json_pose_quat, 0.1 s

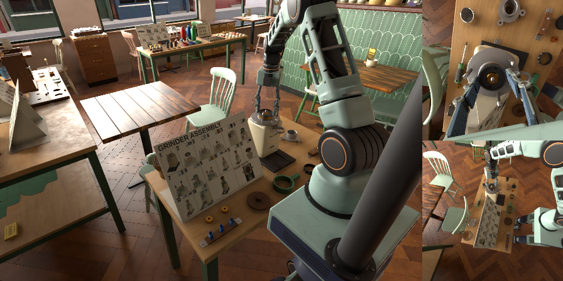R 514 -260 238, 0 0 -100, -87 -49 0, 62. Base. Camera -136 486 734, 68 -46 -57, -58 -82 -3
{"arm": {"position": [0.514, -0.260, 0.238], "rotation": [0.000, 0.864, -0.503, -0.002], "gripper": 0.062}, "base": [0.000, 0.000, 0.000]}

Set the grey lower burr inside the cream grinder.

{"arm": {"gripper": 0.073}}
